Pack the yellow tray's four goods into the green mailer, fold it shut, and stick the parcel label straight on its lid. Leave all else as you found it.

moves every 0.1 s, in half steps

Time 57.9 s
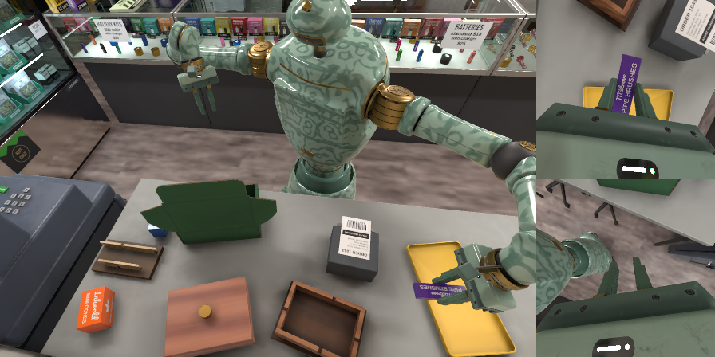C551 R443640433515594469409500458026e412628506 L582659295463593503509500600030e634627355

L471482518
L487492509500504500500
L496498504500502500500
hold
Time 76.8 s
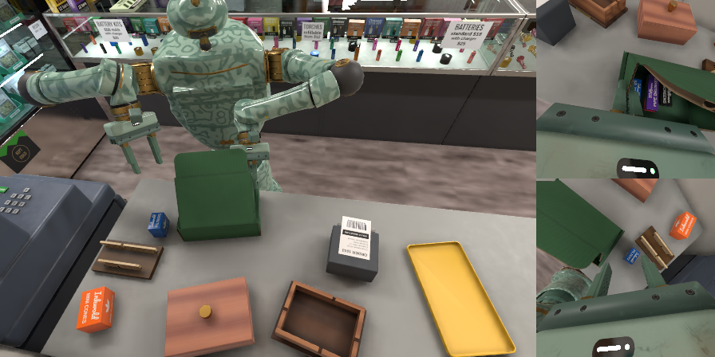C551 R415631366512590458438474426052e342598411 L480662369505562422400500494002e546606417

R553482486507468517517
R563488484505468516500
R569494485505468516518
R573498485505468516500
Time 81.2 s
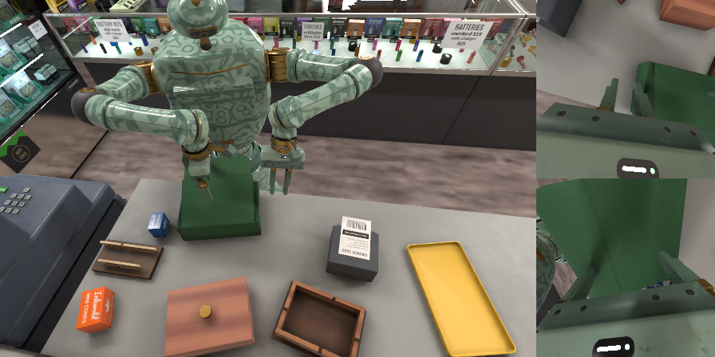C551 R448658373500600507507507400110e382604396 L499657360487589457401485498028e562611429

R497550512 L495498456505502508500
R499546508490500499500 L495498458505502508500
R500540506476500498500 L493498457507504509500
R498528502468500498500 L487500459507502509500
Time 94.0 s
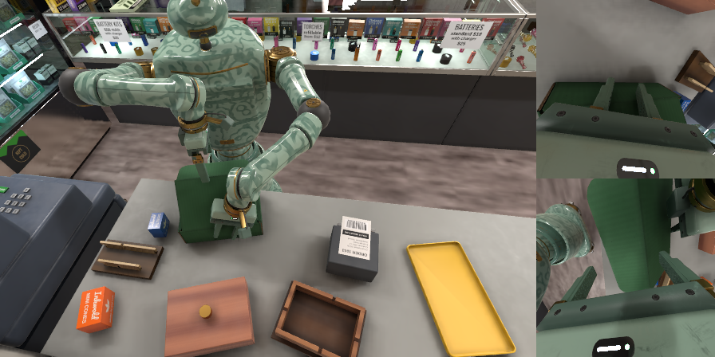C551 R449643377501600493509493401110e379592401 L460676339463592487407463495039e524625404

hold
hold
R500500502
hold
hold
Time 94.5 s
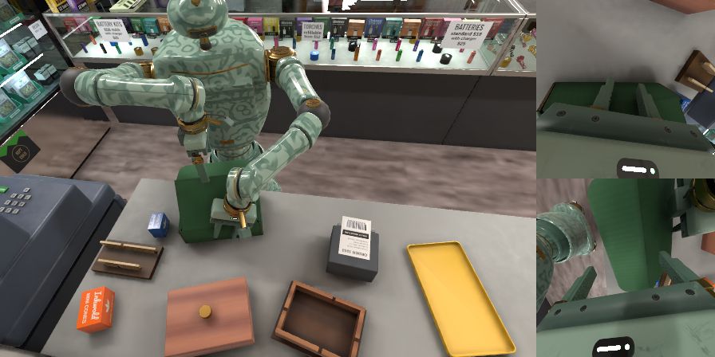C551 R448643377501600494509494401110e379592401 L460676339463592487407462495039e524625404

hold
hold
R498500500
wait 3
R501500492
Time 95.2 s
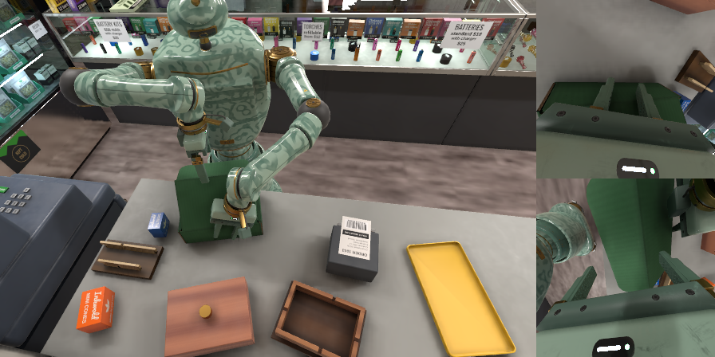C551 R448643377501600494509494401110e379592401 L460676339463592487407462495039e524625404

R501500482498500500500
R502500468
R503502460496500500496
R504512472494500500500
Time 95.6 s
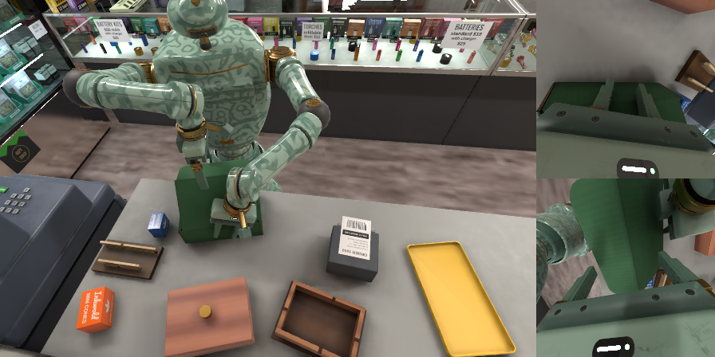C551 R449644370501600492509492401106e381592401 L460676339463592487407463495039e524625404

R503522488494500500496
R500524494490500499500
R498520496486500499496
R500520494482500499500
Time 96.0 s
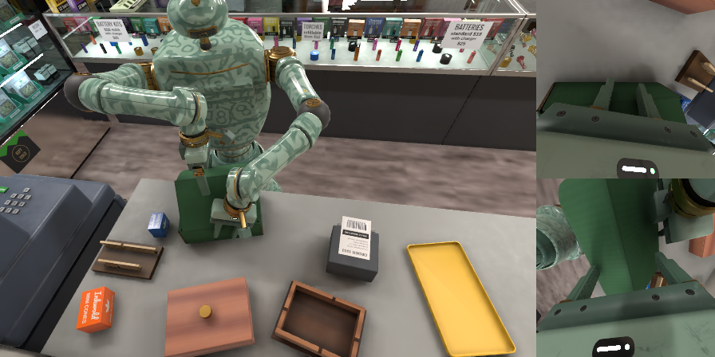C551 R449649368501599485509485402098e380595400 L460676339463592487407462495039e524625404

R501520490482500499496
R501520490484500499500
R501522490486500497496
R501524492488500497500
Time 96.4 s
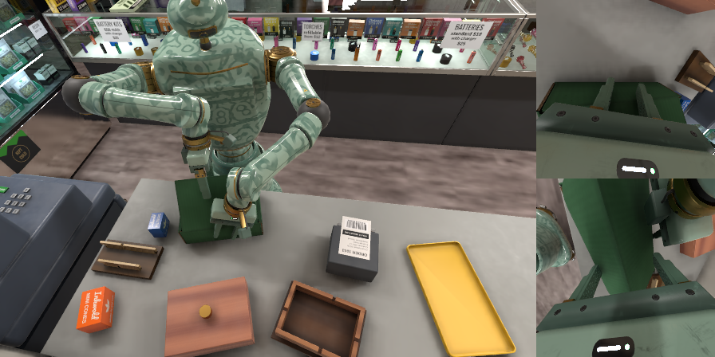C551 R449653366502596473508473404090e379597399 L460676339463592487407462495039e524625404

R501528492490500499497
R500530494492500499500
R500532498496500500497
R500534500
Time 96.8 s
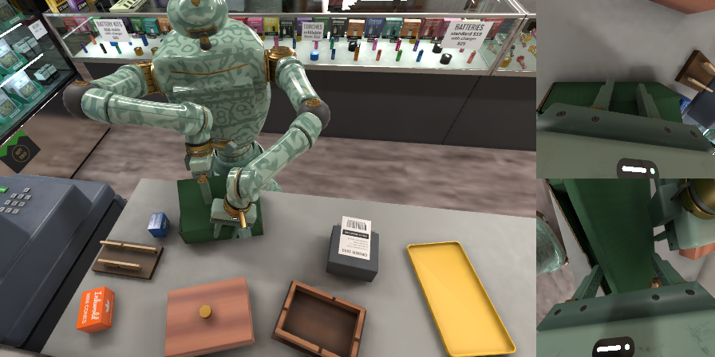C551 R449660364503595469508468405085e378600397 L460676339463592487407463495039e524625404

R500532500
R500518500
R500506500
hold
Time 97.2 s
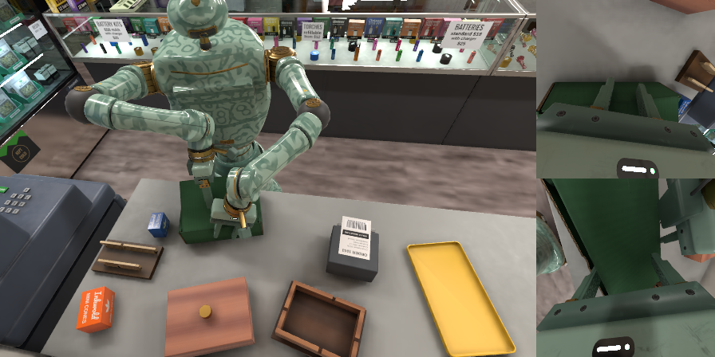C551 R449664365503595469508469405085e378602397 L460676339463592487407463495039e524625404

hold
R500504502506500500492
R500508506514500501487
R499508508516500501500
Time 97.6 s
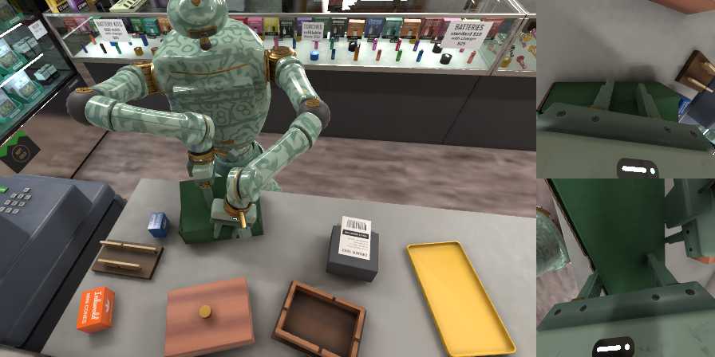C551 R449665365502597475508475403072e378603396 L460676339463592487407463495039e524625404

R499508508518500501500 L500496500
R499512510522500504500 L503484490504500500500
R499514510526500504508 L509468479508500501500
R499514510528500502500 L532448478508498507500
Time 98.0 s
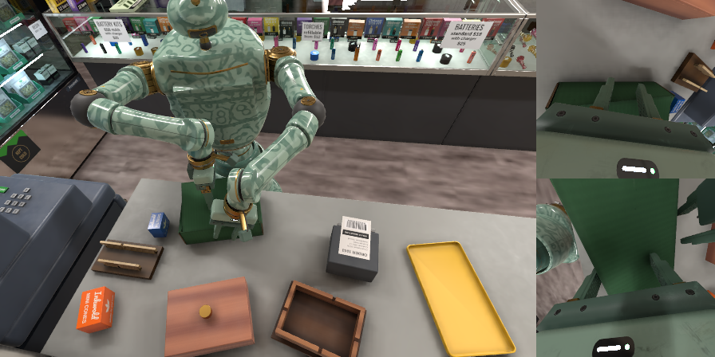C551 R449667367501599489509489401081e380605396 L462671337463592490408462493039e521624403

R499510508526500502507 L559436486505494512500
R499512512526500504500 L580438500503488516500
R501508512522500502510 L585448512501486520500
R501506514520500501500 L589458520500484526500
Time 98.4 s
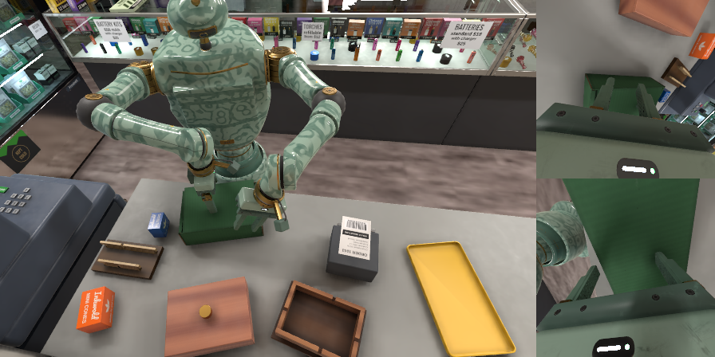C551 R449668369500600505509505401098e383607395 L479659337451586487415449485039e535620407

R499506512518500501500 L592466528502482530500
R499508510520500501500 L592470530502482530500
R499510510522500502500 L592472530502482530500
R499510508518500503500 L592480528502482530500
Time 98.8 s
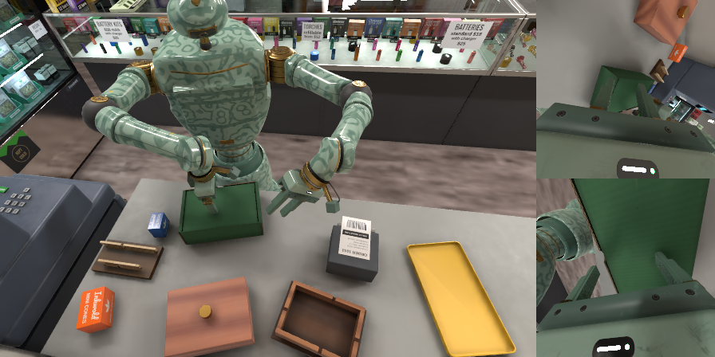C551 R449669370499599517509517402098e386609394 L500652344435573479432432473039e556625421

R499506508512500503500 L595486525502482530500
R499490508504500500500 L595494519500482528500
R496470504496500498460 L597500517500482528500
R487454485491502485460 L597506517500484528500
